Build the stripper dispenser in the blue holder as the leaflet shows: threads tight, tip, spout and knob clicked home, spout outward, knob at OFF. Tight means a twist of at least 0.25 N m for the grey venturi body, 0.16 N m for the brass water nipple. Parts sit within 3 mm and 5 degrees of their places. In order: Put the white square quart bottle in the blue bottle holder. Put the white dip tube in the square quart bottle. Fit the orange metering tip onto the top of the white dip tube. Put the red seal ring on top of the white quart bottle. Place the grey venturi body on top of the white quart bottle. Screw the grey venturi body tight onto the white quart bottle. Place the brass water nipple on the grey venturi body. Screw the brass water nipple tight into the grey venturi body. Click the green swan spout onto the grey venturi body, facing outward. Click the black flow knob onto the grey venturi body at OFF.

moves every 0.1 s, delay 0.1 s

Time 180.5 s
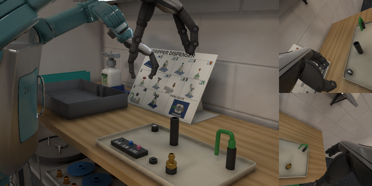C513 R516508401500600500599500510096t515488623i521606624m504606625e458493343 L508542498499600500400499498046t515483625i524422626m507423626e457482563

L513519444500514499500e529509460
L513519444500513500500e526508457
L513518444500513499500e523512456
L513519444499514499500e520515457
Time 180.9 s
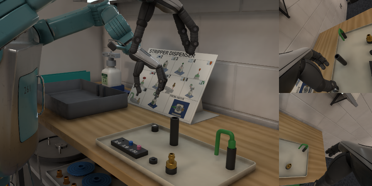C513 R516508402500600500599500510096t515488623i521606624m504606625e458493343 L513549478499600501401499516046t515483625i524422626m507423626e466485550

L513518444499514499500e517517456
L513518445499513500500e514519455
L513518444499513499500e510519454
L514518444499513499500e508527452
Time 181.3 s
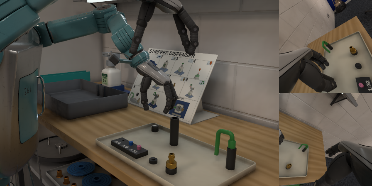C513 R516508401500600500599500510096t515488623i521606624m504606625e458493343 L518558451499600500407499537046t515483625i524422626m507423626e474494526

L514518446500513499500e505539455
L512516452500512499500e501542460
L510514461500510499500e497537464
L508509472499507499500e495528473
